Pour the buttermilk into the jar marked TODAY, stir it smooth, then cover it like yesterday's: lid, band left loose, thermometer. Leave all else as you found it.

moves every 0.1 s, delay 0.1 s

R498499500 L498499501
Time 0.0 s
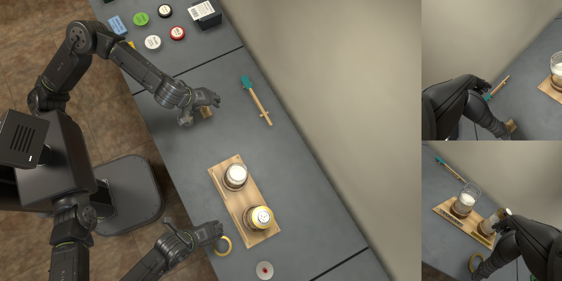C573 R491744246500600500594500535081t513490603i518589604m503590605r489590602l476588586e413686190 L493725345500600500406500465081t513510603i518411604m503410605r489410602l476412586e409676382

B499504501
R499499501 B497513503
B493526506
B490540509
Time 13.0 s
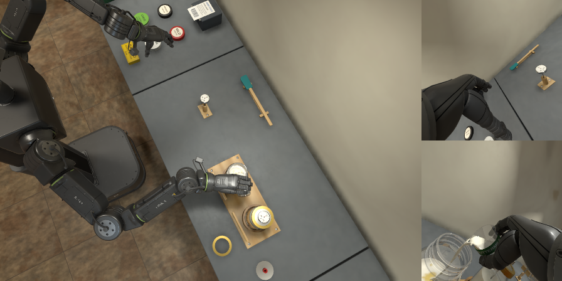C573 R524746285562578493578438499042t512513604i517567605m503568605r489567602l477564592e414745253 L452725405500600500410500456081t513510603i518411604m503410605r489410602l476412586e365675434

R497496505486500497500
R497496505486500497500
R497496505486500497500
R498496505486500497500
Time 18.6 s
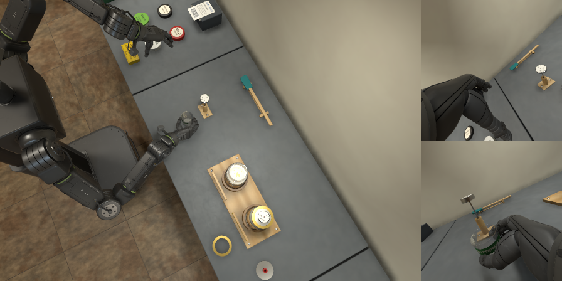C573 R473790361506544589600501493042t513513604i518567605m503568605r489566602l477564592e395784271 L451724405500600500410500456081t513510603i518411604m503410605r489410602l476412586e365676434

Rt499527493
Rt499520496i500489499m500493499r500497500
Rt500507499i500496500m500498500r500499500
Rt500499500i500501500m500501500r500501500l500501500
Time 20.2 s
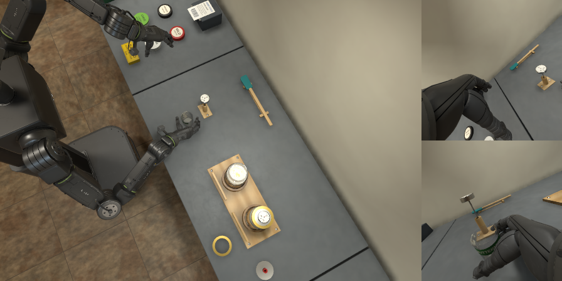C573 R473791361506545589600502493076t512495605i518583605m503584605r489584602l477584588e395784271 L452724405500600500410500456081t513510603i518411604m503410605r489410602l476412586e365676434

hold
hold
hold
hold
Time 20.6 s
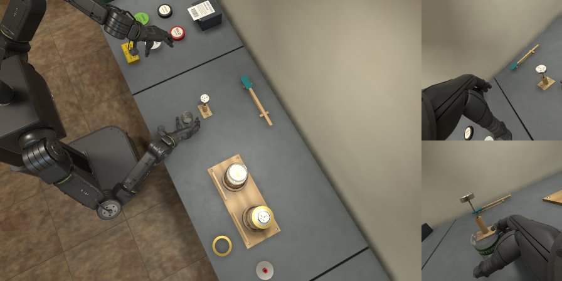C573 R473791361506545589600502493076t513495605i518583605m503584605r489584602l477584588e395784271 L452725405500600500410500456081t513510603i518411604m503410605r489410602l476412586e365676434

R499500500
hold
hold
hold
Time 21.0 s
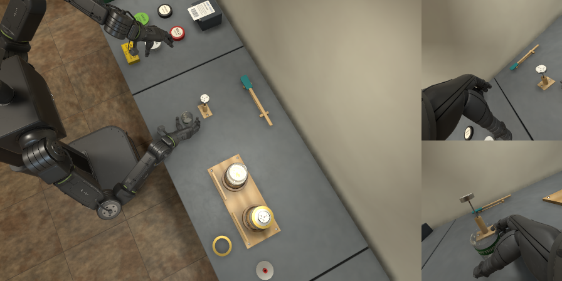C573 R473791361506545589600502493076t513495605i518583605m503584605r489584602l477584588e395784271 L452725405500600500410500456081t513510603i518411604m503410605r489410602l476412586e365676434

R499497499
R499494497
R498488494
R498483490
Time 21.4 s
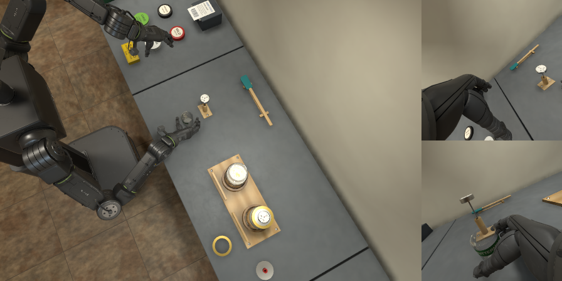C573 R473790360506545589600502493076t513495605i518583605m503584605r489584602l477584588e395783270 L452725405500600500410500456081t513510603i518411604m503410605r489410602l476412586e365676434

R497476486
R497468482
R497459481
R498450482e512475479
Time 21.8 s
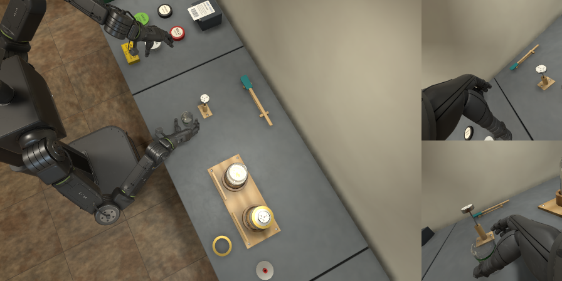C573 R472780355506545589600502493076t513495605i518583605m503584605r489584602l477584588e396778264 L452725405500600500410500456081t513510603i518411604m503410605r489410602l476412586e365676434

R498442487e517473483
R498435492
R498430496
R498428499
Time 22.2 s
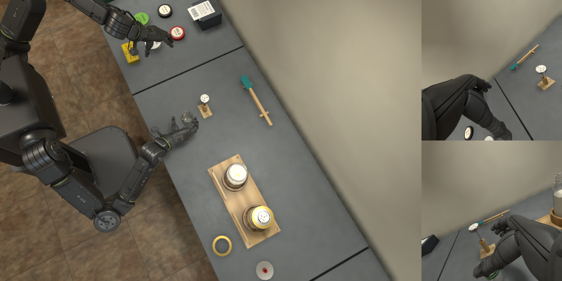C573 R472759351506545589600502493076t513495605i518583605m503584605r489584602l477584588e403769259 L452725405500600500410500456081t513510603i518411604m503410605r489410602l476412586e365676434

R499430500
R498436501
R498450501
R498465501
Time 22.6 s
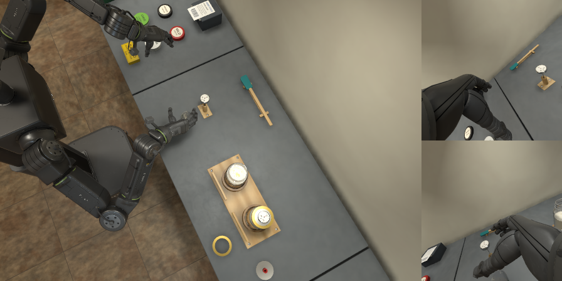C573 R472735351506545589600502493076t513495605i518583605m503584605r489584602l477584588e412760261 L452725405500600500410500456081t513510603i518411604m503410605r489410602l476412586e365676434

R499480500
hold
hold
hold
